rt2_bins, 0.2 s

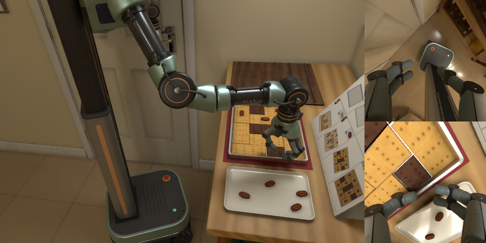R 475 -480 45, 0 0 -100, 49 -87 0, 27, tips 0 -23 130, 12 22 131, -12 21 131. L 199 244 97, 0 0 -100, 34 -94 0, 45, tips 0 32 145, 12 -30 146, -12 -30 146. Base. Camera 50 -1064 728, 15 77 -62, 97 -23 -6

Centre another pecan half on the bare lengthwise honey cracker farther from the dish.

0 106 102 126 128 128 102 201 128 128 128 128 128 128 128 128 128 128 128 128 128 128 128 162 128 128 128 128 128 128 128 128 128 128 128 128
